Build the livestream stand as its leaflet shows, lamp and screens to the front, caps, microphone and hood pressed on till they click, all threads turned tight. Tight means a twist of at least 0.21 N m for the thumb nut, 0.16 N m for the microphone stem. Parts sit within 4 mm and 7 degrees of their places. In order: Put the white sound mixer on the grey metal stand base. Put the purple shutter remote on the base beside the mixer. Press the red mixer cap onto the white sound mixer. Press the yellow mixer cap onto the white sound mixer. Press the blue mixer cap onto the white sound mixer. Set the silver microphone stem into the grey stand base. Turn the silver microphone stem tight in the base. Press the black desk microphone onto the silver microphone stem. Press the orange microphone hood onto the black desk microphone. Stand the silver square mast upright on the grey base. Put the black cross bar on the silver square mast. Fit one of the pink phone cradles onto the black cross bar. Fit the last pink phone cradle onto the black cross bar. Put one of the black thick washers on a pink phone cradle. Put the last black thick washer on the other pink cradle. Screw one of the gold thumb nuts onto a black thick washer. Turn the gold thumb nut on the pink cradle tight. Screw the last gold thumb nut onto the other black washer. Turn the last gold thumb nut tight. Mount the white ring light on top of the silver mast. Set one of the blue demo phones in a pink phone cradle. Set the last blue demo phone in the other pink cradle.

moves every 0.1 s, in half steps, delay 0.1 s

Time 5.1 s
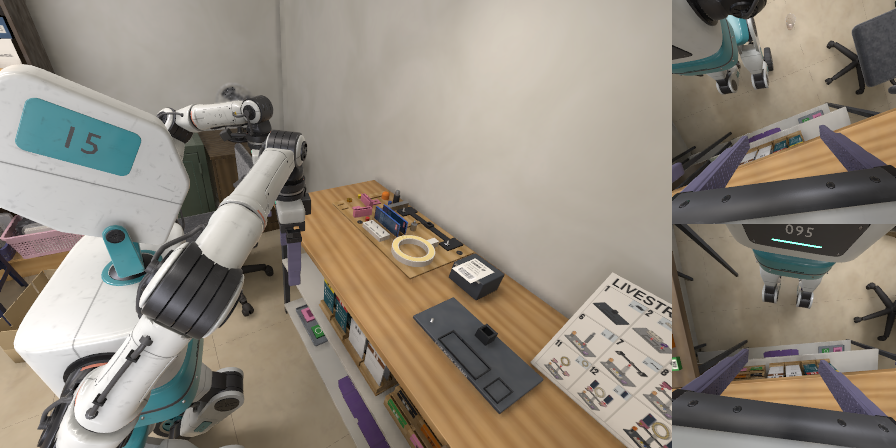C534 R480616380500600500475500597128e464564308 L455616444500600500475500597128e388571471

hold
R500496500 L500498500
R500490500e500488500 L500490500e500488500
R500478500e500476500 L500478500e500476500
R500468500e500466500 L500468500e500468500
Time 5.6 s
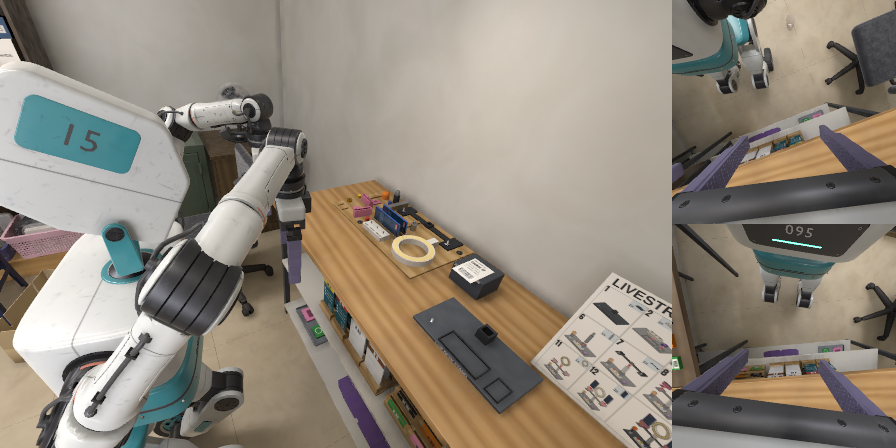C534 R480615380500600500475500597128e464563308 L455615444500600500475500597128e388570471

R500460500e500462500 L500460500e500462500
R500452500e499458502 L500450500e501456498
R500450500e499458502 L500450500e499456497
R500456500e500460500 L500456500e501458498
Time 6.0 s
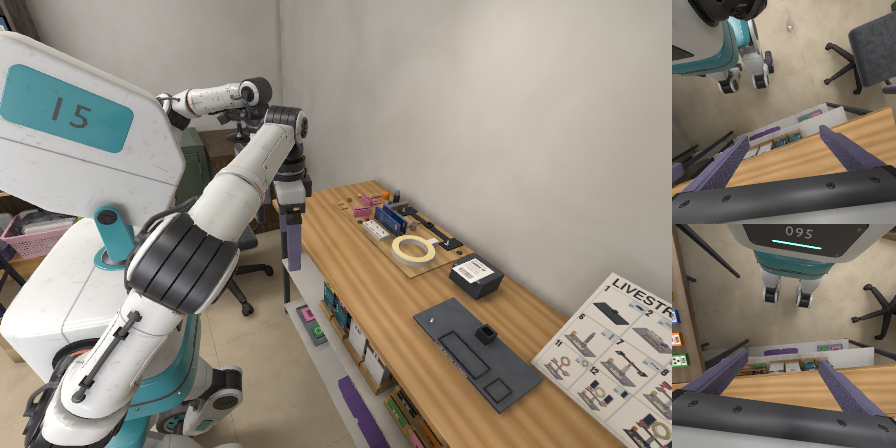C534 R480605380500600500475500597128e463555308 L455605444500600500475500597128e388561470

R500460500e500460500 L500460500e500460500
R500462500e500460500 L500462500e500460500
R500460500e500460500 L500460500e500460500
R500462500e500460500 L500462500e500460500
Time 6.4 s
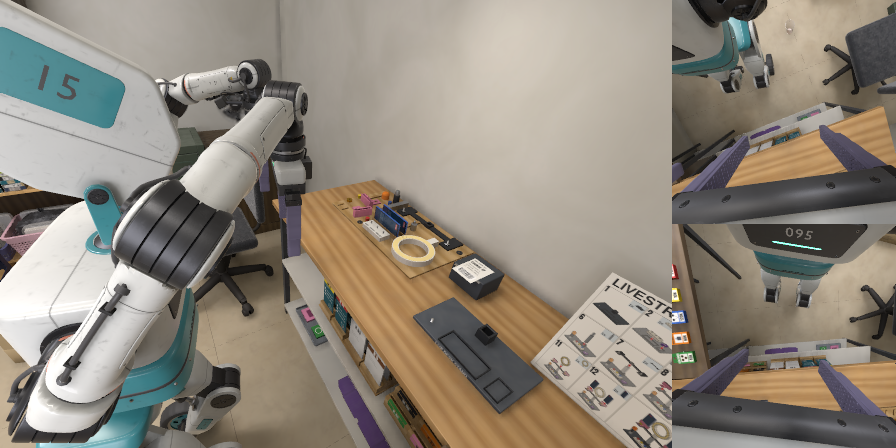C534 R480595380500600500475500597128e463545309 L455595444500600500475500597128e388552470

R499460502e500460500 L500462500e500460500
R500458500e500460500 L500460500e500460500
R500462500e500460500 L500460500e500462500
R500464500e500462500 L500462500e500462500
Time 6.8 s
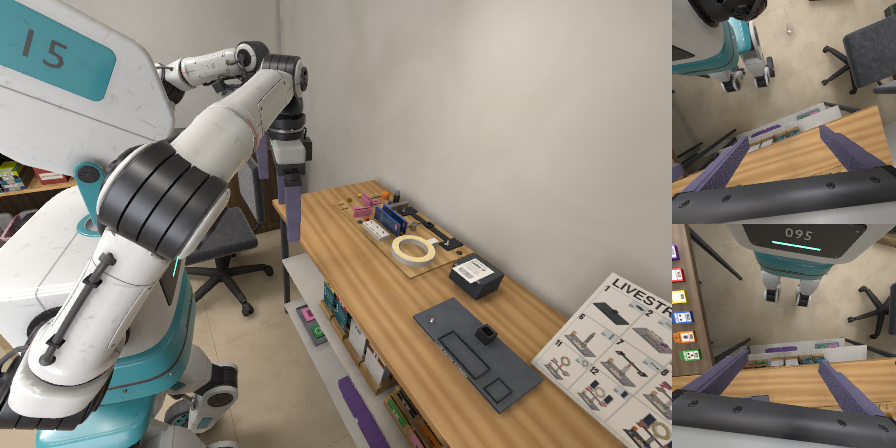C534 R480586380500600500475500597128e463536309 L455586444500600500475500597128e388543470

R500462500e500462500 L500462500e500462500
R500460500e500462500 L500462500e500462500
R500462500e500462500 L500462500e500462500
R500464500e500462500 L500462500e500462500
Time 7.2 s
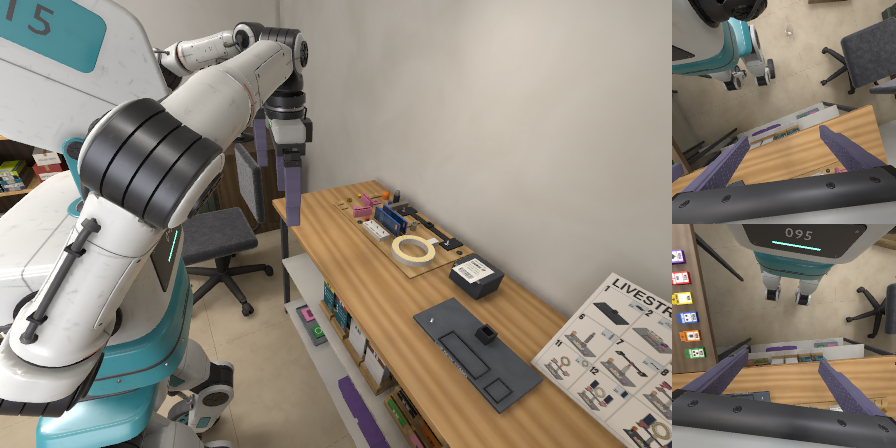C534 R480578380500600500475500597128e463528309 L455578444500600500475500597128e388534470

R500462500e500462500 L500462500e500462500
R500464500e501462498 L500464500e500462500
R500466500e501462498 L500466500e499462502
R500470500e502462497 L500470500e500464504
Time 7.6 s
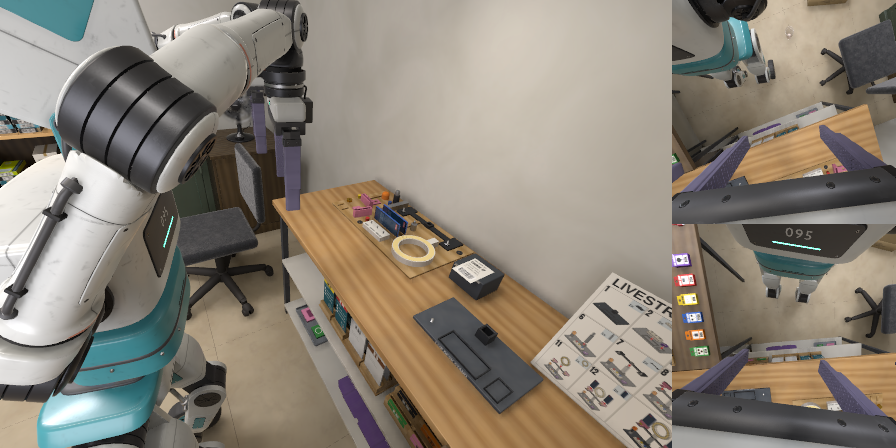C534 R480569380500600500474500597128e463519308 L455569444500600500475500597128e388526470

R500480500e502470497 L500480500e500474504
R500492500e501486498 L500492500e499488502
hold
hold
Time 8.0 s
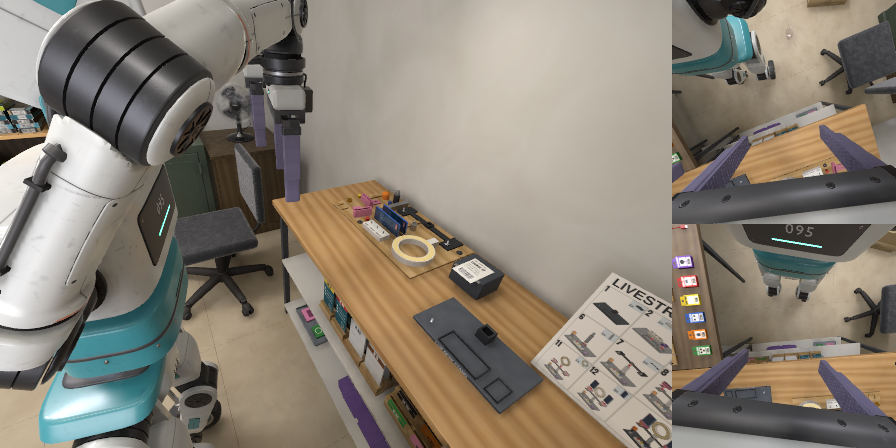C534 R480566380500600500475500597128e464513308 L455566444500600500475500597128e388520471

hold
hold
E489501
E465504
E434508
